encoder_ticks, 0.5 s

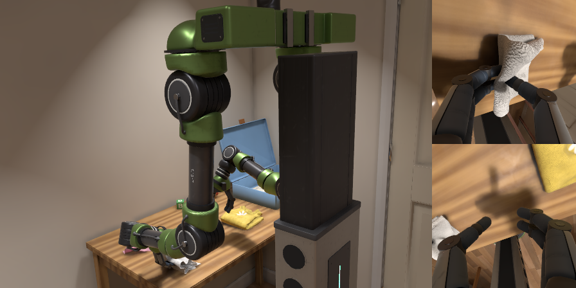R joints 12 -3 107 40 -95 105, 457 -228 133, 0 0 -100, -34 -94 0, 40, tips 0 -29 145, 12 28 146, -12 28 147. L joints 1 -2 82 66 -86 81, 438 65 42, 0 -43 -90, 0 -90 43, 0, tips 0 7 141, 12 -8 144, -12 -8 144. Torso joints 745. Base. Camera -572 842 782, 68 -70 -24, -73 -69 -5
2182,2011,3270,2500,962,3246,40,0,-29,145,12,28,146,-12,28,147,2055,2027,2979,2793,1068,2966,0,0,7,141,12,-8,144,-12,-8,144,745,0,0,2048

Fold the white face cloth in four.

2182,2011,3270,2500,961,3246,40,0,-28,145,12,29,146,-12,29,146,2126,2048,2900,2829,1013,2883,0,0,-17,126,12,13,133,-12,12,133,745,0,0,2048
